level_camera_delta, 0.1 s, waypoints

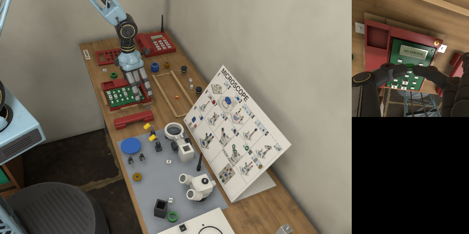R -157 857 1011, 3 100 -5, 56 -6 -83, 10, tips 0 -18 158, 30 111 167, 0 15 160, -30 110 168. Base. Camera 933, 4 72 69, 100 -5 0

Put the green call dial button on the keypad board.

R483524517500523500490t500502499i500500500m500497499r500500500 B500500500
